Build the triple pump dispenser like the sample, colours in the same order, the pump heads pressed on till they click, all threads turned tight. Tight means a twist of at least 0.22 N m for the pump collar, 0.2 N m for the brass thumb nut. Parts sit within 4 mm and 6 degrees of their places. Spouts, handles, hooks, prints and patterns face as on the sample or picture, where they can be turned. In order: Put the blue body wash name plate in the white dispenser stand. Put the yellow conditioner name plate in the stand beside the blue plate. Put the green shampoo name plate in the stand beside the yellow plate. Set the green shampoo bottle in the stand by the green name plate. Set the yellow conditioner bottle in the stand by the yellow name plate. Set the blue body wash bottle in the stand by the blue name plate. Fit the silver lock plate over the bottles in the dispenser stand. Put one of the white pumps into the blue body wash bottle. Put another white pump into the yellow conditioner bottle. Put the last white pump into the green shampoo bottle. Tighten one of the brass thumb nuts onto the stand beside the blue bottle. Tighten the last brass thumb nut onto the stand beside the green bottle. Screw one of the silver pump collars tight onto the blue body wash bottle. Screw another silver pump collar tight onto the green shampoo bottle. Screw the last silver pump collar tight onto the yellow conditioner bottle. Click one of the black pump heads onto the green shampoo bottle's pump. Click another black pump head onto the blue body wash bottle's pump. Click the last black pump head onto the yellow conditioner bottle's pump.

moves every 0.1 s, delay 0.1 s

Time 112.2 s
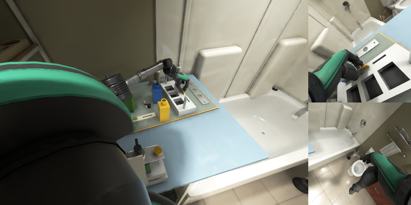C543 R650516218500600499575501566096t515488623i521606624m504606625r487607622l472604602e605531154 L543626411506600503404507471000t516460623i525447625m506447625r490457556l478458551e466570339 E550542

Lt500501500i500499500m500499500
Lt500501500i500498500m500498500
Lt500501499i500498499m500498499
Lt500502499i500498499m500497499
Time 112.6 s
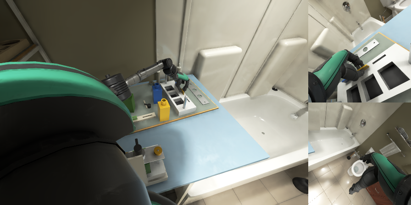C543 R650516218500600499575501566096t515488623i521606624m504606625r487607622l472604602e605531154 L543626411506600503404507472003t516463624i525445626m506445625r490457556l478458551e466570339 E550542

L500500500t499505500i500494500m500495500r500501504l501502502
Lt499504501i499495501l501503503
L500493500t499504501i499495500m500495500r500502507l500502505
L499481500499501500500i499498500m500497500
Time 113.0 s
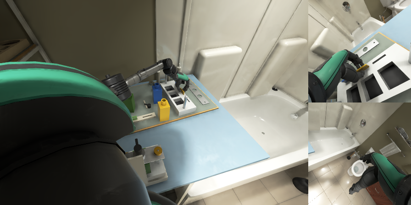C543 R650516218500600499575501566096t515488623i521606624m504606625r487607622l472604602e605531154 L543626411506600503404507472012t516467624i525439625m506440625r490458559l479460553e466570339 E550542

L498469499499506500500r500499503l501500503
L496461497498512500500r500500502l501500502
L491458494497516500500r500500502
L484459490497518501500l500500502
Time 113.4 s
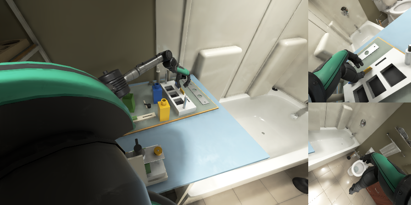C543 R650516218500600499575501566096t515488623i521606624m504606625r487607622l472604602e605531154 L542614410506600500402506480017t515469624i524437625m506437625r490459564l479461557e466566340 E550542

L477465485497518501500r500501501
L470472480497518501500r500501501
L465482476497518501500
L462491474496518501500e471494497
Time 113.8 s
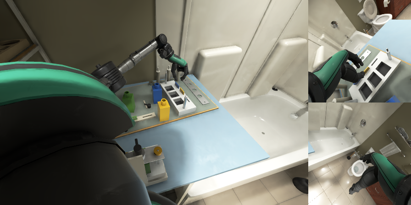C543 R650516218500600499575501566096t515488623i521606624m504606625r487607622l472604602e605531154 L533599403505600495400505506017t515469624i524437625m506437625r490460566l479461559e461561342 E550542

L461498473496518502500
L460503473497518502500
L461506473497518502500
L461507473496519502500
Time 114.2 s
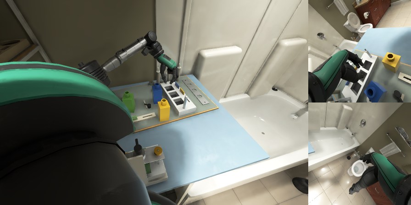C543 R650516218500600499575501566096t515488623i521606624m504606625r487607622l472604602e605531154 L516597392501600491405503532017t515469624i524437625m506437625r490460566l479461559e448559340 E550542

L461508473497519503500
L461508473497518503500
L461508473497518503500
L461509472497518503500
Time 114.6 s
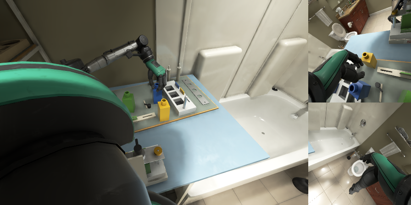C543 R650516218500600499575501566096t515488623i521606624m504606625r487607622l472604602e605531154 L500600380494599489418502557017t515469624i524437625m506437625r490460566l479461559e436555336 E550542

L462511472498518503500
L463514474498518503500
L465519475498518503500
L467525476498518503500
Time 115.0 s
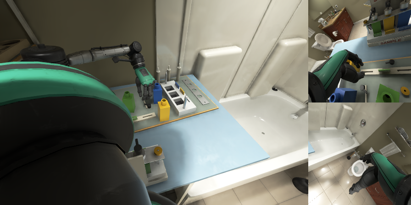C543 R650516218500600499575501566096t515488623i521606624m504606625r487607622l472604602e605531154 L484605368487598489436500577017t515469624i524437625m506437625r490460566l479461559e427542333 E550542

L472530480499517503500
L480534485499517503500
L488533490499514503500
L494527495499509502500
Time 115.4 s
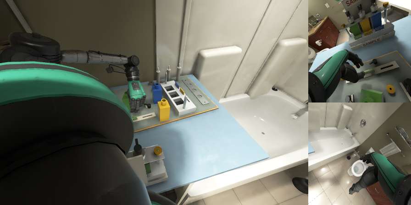C543 R650516218500600499575501566096t515488623i521606624m504606625r487607622l472604602e605531154 L472617360480598492459499591017t515469624i524437625m506437625r490460566l479461559e426538332 E550542

L498516499500505501500
L500507500
hold
hold
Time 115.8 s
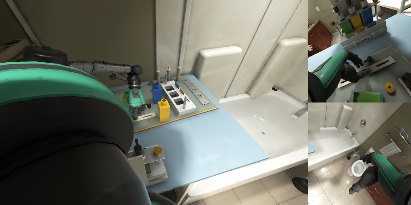C543 R650516218500600499575501566096t515488623i521606624m504606625r487607622l472604602e605531154 L470625359477597493467499595017t515469624i524437625m506437625r490460566l479461559e426544332 E550542

hold
L500505500500499500500
L500512500500497500500
L499514500
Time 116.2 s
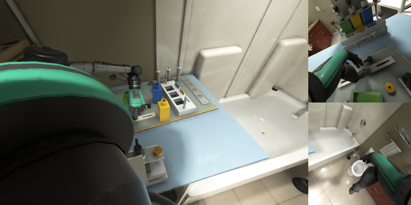C543 R650516218500600499575501566096t515488623i521606624m504606625r487607622l472604602e605531154 L470626359477597493467498594017t515469624i524437625m506437625r490460566l479461559e426545332 E550542

L500512500
L500507500
hold
hold
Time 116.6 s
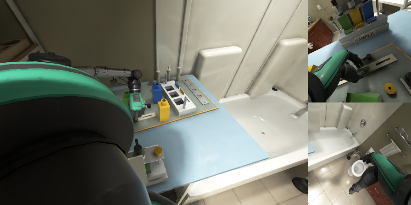C543 R650516218500600499575501566096t515488623i521606624m504606625r487607622l472604602e605531154 L470631359477597493465499594017t515469624i524437625m506437625r490460566l479461559e427549332 E550542

Lt500498500i500503500m500502500
Lt500496500i500505500m500504500
Li500505500m500504500
Lt500496500i500505500m500504500
Lt500497500i500505500m500504500
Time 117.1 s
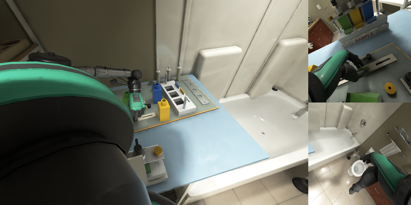C543 R650516218500600499575501566096t515488623i521606624m504606625r487607622l472604602e605531154 L470631359477597493465498594010t515466624i524442625m506441625r490460566l479461559e427549332 E550542

Lt500497500i500505500m500504500
Lt500496500i500505500m500505500
Lt500501500i500501499m500505500
Lt500494498i499505498m500502499
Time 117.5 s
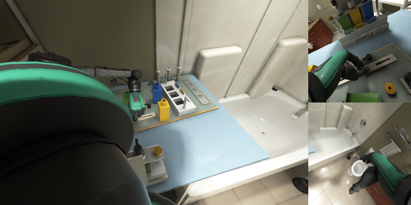C543 R650516218500600499575501566096t515488623i521606624m504606625r487607622l472604602e605531154 L470631359477597493465499594003t515463624i524446626m506445625r490460566l479461559e427548332 E550542

Lt502479491i497511495m499508495r500500498l500499498
Lt504465483i495516493m498514491r500500497l501500497
Lt505463480i495518491m498516490r500500497l501499497
Li497520490r500500497l501499498
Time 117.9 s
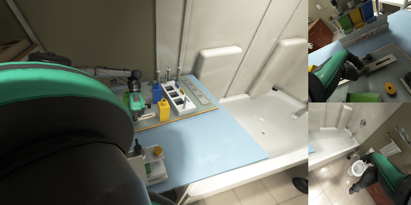C543 R650516218500600499575501566096t515488623i521606624m504606625r487607622l472604602e605531154 L470631359477597493465499594000t515462624i521447625m508447625r490460564l479461558e427548332 E550542

Lr500500497l500500498
Li497519491r500500497l500500498
Li496518492r500500497l500500498
hold
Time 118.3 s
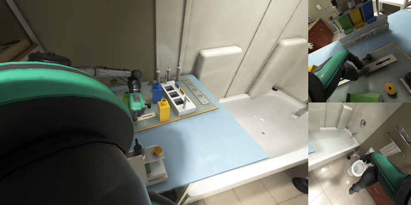C543 R650516218500600499575501566096t515488623i521606624m504606625r487607622l472604602e605531154 L470631359477597493465499594000t515461624i524448625m508447624r490460561l479460555e427549332 E550542

L500498500t505465481i496519491m497516490r500499497l500499498
L500491500500499500500
L501482501501497500500
L504472503502492500500r500499499l500499499
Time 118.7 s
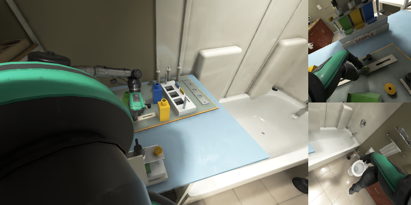C543 R650516218500600499575501566096t515488623i521606624m504606625r487607622l472604602e605531154 L470630359477597493464499593000t515461623i522448626m505447624r490459557l478459552e427547332 E550542

L510466504503487500500
L519464508503484500500
L527466512503482500500t505465481i496519490m500516491r499499499
L533471515504481500500
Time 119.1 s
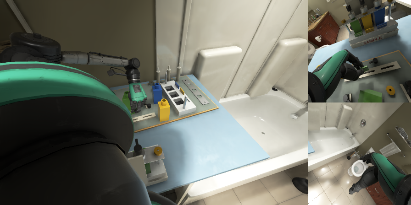C543 R650516218500600499575501566096t515488623i521606624m504606625r487607622l472604602e605531154 L473618360478597493452495587000t515461623i522448626m505447624r490458557l478458551e425536332 E550542

L537477517504481501500
L540482518504482501500i495517492m499517490r500499500
L542485518504482501500e517537508
L543487518503482502500e523532509
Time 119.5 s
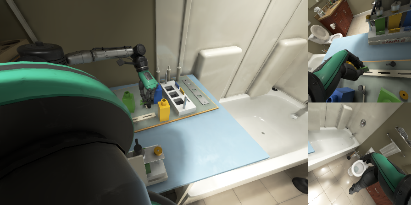C543 R650516218500600499575501566096t515488623i521606624m504606625r487607622l472604602e605531154 L490605368480598493427490568000t514461623i524449625m506446625r490458556l478458551e428544333 E550542

L543489519503481502500i496520490e528528510
L543490519504481503500
L543490519504482503500
L543491519504482503500i495518491m498518489
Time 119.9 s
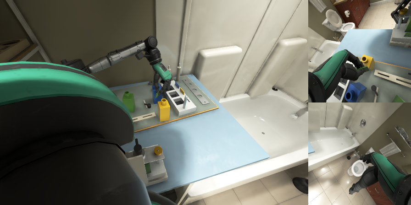C543 R650516218500600499575501566096t515488623i521606624m504606625r487607622l472604602e605531154 L508600376479597491411485544000t515461623i524448626m507446625r490457556l478458551e440557337 E550542

L543491519504482503500
L543493519503482503500
L544497519503482503500t505466482i496520490m499517489
L543504519503481503500
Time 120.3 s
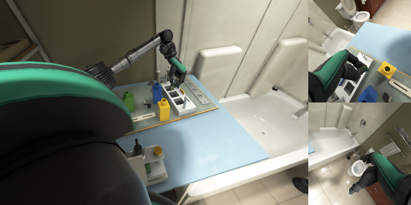C543 R650516218500600499575501566096t515488623i521606624m504606625r487607622l472604602e605531154 L527596385478597489404480518000t514460623i522447626m505447625r490457556l478458551e457561341 E550542

L541512519503481504500
L536523517503482504500i495518491
L529533514503482504500
L519540509502483504500
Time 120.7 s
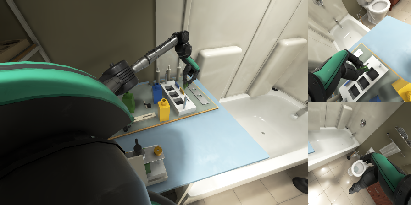C543 R650516218500600499575501566096t515488623i521606624m504606625r487607622l472604602e605531154 L545601393476596484404474490000t515461623i524448626m506446625r490457556l478458551e475561342 E550542

L511541506502484503500
L504535504502488503500
L500526501501492502500
L499514500
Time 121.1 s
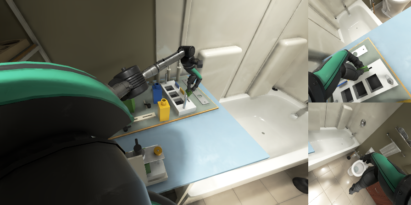C543 R650516218500600499575501566096t515488623i521606624m504606625r487607622l472604602e605531154 L551617395475595480410470468000t514461623i523448626m506446625r490457556l478458551e482565340 E550542

L499505500
hold
hold
L499501500501499497500
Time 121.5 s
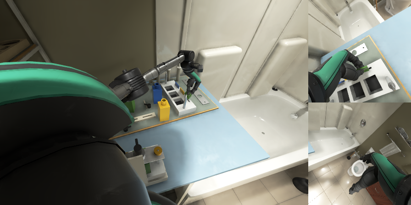C543 R650516218500600499575501566096t515488623i521606624m504606625r487607622l472604602e605531154 L551620396475595480412469465000t514461623i523448626m506446625r490457556l478458551e482566339 E550542

L499501500501498495500
L498502500501498495500
L498505499501499496500
L499505500500499497500
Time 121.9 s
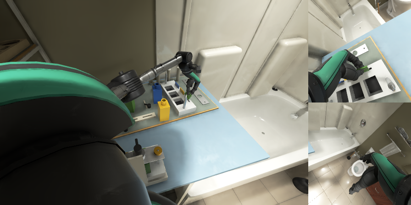C543 R650516218500600499575501566096t515488623i521606624m504606625r487607622l472604602e605531154 L551621395481596481411475462000t514461623i523448626m506446625r490457556l478458551e478568339 E550542

L501504500
L503503499500500500500
L503502498
L503501498
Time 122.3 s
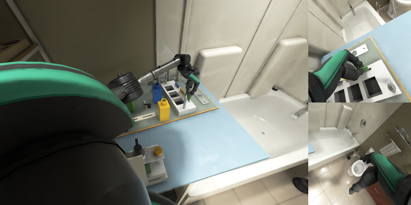C543 R650516218500600499575501566096t515488623i521606624m504606625r487607622l472604602e605531154 L551623395483597481411477462000t514461623i523448626m506446625r490457556l478458551e478569339 E550542

L502500497501500499500
L500499497502500494500e484503500
L497499496503500489500
L495500495504500486500
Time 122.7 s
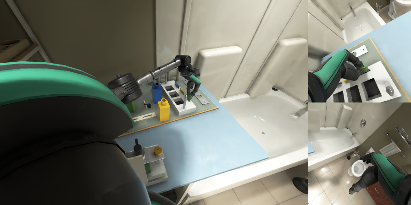C543 R650516218500600499575501566096t515488623i521606624m504606625r487607622l472604602e605531154 L552623394487598482410481461000t514461623i523448626m506447625r490457556l478458551e475570339 E550542

L493501495505500485500
L493501496504500486500
L494502497502500489500
L496503499499500493500
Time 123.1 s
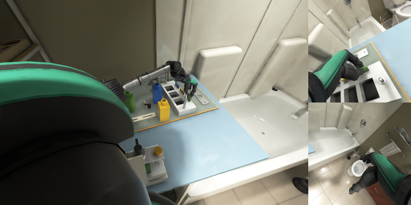C543 R650516218500600499575501566096t515488623i521606624m504606625r487607622l472604602e605531154 L550623393507599490408502461000t514461623i523448626m506447625r490457556l478458551e461574336 E550542

L498505501496500496500
L498505504492500497500
L498505505490500497500
L499504503493500498500
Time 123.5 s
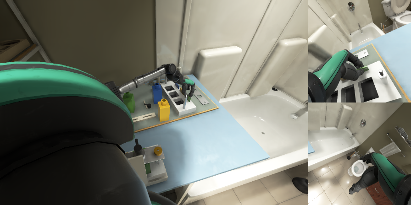C543 R650516218500600499575501566096t515488623i521606624m504606625r487607622l472604602e605531154 L549625393515598484408508461000t514461623i523448626m506447625r490457556l478458551e460576335 E550542

L499502502497500499500
hold
hold
L500500500500500500500
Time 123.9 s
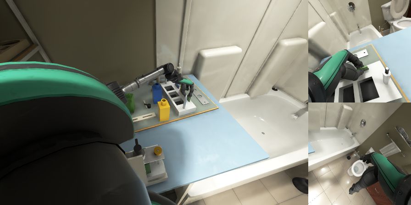C543 R650516218500600499575501566096t515488623i521606624m504606625r487607622l472604602e605531154 L549626394517596478409507460000t514461623i523448626m506447625r490457556l478458551e462576335 E550542

hold
Lt504474488i497514493m499514492
Lt501491497i499505498m499505498
Lt500501500i500499500m501500500
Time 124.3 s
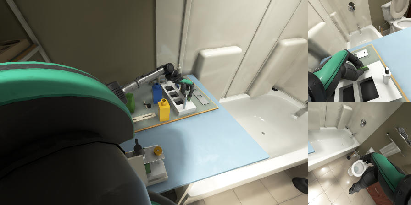C543 R650516218500600499575501566096t515488623i521606624m504606625r487607622l472604602e605531154 L549626394517596478409507460000t514461623i523447626m504447625r490457556l478458551e462576335 E550542

Lm503498500
Lt500501500i500498500m501498500
Lt500501500i500498500m501498500
Lt500505500i500493500m501495500r500501501l500501501
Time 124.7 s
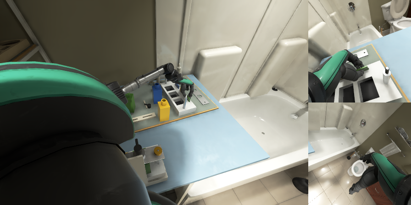C543 R650516218500600499575501566096t515488623i521606624m504606625r487607622l472604602e605531154 L549626394517596478409507460003t514463624i523445626m505444625r490457556l478458551e462576335 E550542

Lt500506500m501495500r500502504l500500503
Lt501503500r500501503l501502505
Li501499499r500501506l500501503
L499497500t500502500i501497499m500497500r500501505l501502503
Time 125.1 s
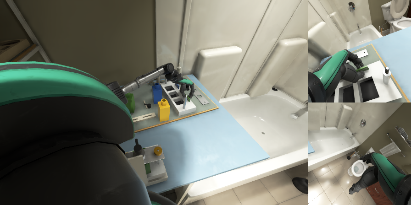C543 R650516218500600499575501566096t515488623i521606624m504606625r487607622l472604602e605531154 L549626394517596478409507460014t514468624i523439626m507439625r490459559l478459554e462576335 E550542

L498487500t500508501i501492500m500491500r500501505l501501503
L494477499500501500500t500513500i500487500m500486500r500500502
L479474497501504499500t500516500i500484500m500484500r500500502l500500502
L463477495501506499500t500517500i500483500m500483500
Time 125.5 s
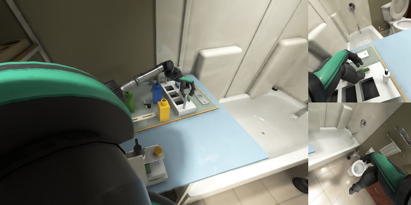C543 R650516218500600499575501566096t515488623i521606624m504606625r487607622l472604602e605531154 L548621394517596478408507461030t515475624i524431625m507430625r490460565l479461558e460575336 E550542

L453480494501507499500
L450483494501508499500t500507500e456480495
L449484494501508498500
L450484493501507499500
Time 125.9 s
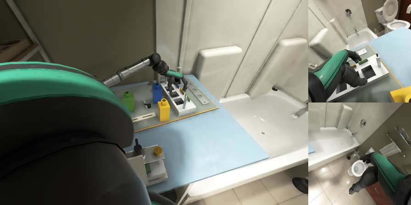C543 R650516218500600499575501566096t515488623i521606624m504606625r487607622l472604602e605531154 L530612391516596479405509470063t515492624i524414625m507414625r490460566l478461559e443568335 E550542

L454485494501507499500
L459486494501506499500
L461487494500506499500e477485488
L460487494500507499500e482505484
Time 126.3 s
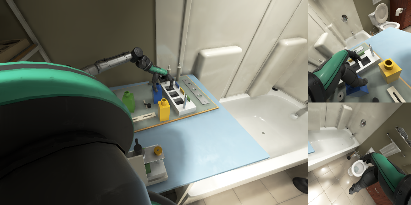C543 R650516218500600499575501566096t515488623i521606624m504606625r487607622l472604602e605531155 L510605388516597480403512480064t515493624i524414625m507413625r490460566l478461559e427556331 E550542

L457487494500507499500e485516482
L453486494501507499500e486516482
L450485494501507499500e488514483
L448485493501507499500e490512484
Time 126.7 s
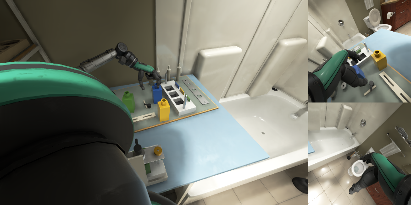C543 R650516218500600499575501566096t515488623i521606624m504606625r487607622l472604602e605531154 L493600386516597480401514490064t515493624i524414625m507413625r490460566l478461559e421561323 E550542

L448488493501507499500e491508487
L451498494500507499500
L456508495500507499500
L472515497500505499500
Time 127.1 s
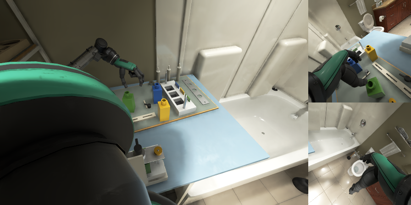C543 R650516218500600499575501566096t515488623i521606624m504606625r487607622l472604602e605531155 L471595383516597480401516500064t515493624i524414625m507413625r490460566l478461559e417565317 E550542

L487519498500503500500
L495513499
hold
hold
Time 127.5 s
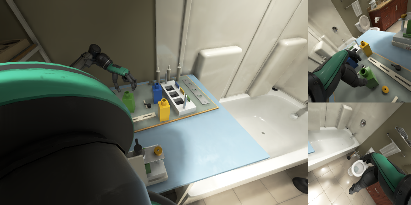C543 R650516218500600499575501566096t515488623i521606624m504606625r487607622l472604602e605531154 L463601382516597480402517506064t515493624i524414625m507413625r490460566l478461559e416567315 E550542

hold
L500509500
L500519500500501500500
L501526500
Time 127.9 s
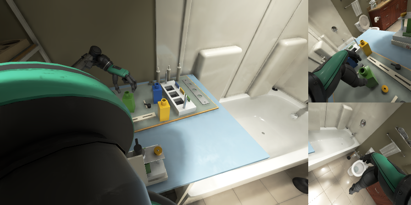C543 R650516218500600499575501566096t515488623i521606624m504606625r487607622l472604602e605531155 L463604382515597480402517506064t515493624i524414625m507413625r490460566l478461559e416567315 E550542

L501527501e502502501
L500523501
L499517500
L500509499500500500500
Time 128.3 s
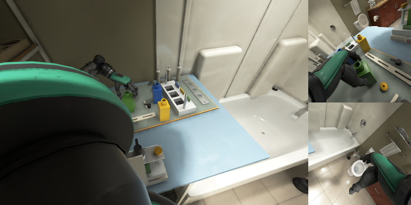C543 R650516218500600499575501566096t515488623i521606624m504606625r487607622l472604602e605531154 L463615382515597479402517507064t515493624i524414625m507413625r490460566l478461559e418569316 E550542

hold
L500500500
Lt500496500i500503500m500503500
Lt500494500i500505500m500505500
Lt500494500i500505500m500505500
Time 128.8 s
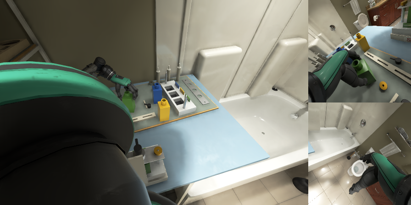C543 R650516218500600499575501566096t515488623i521606624m504606625r487607622l472604602e605531154 L463616382515597479402517507060t515491624i524415625m507415625r490460566l478461559e418570316 E550542

Lt500495500i500505500m500505500
Lt500496500i500505500m500505500
Lt500501500i500505500m500505500
Lt501500500i500501500m499500500
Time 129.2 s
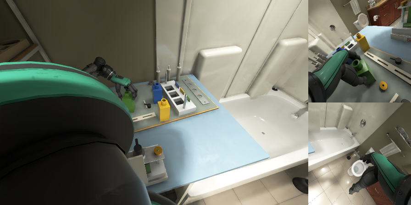C543 R650516218500600499575501566096t515488623i521606624m504606625r487607622l472604602e605531154 L463616382515597479402517507050t515487624i524421625m507422625r490460566l478461559e418569316 E550542

Lt501492500i499502500m500502500r500500499
Lt501484498i499505499m500504499r500500497l501500497
Lt501481497i499508499m500508498
Lt501484497r500500497
Lt501483497i500511499m500510498r500500497l501499498
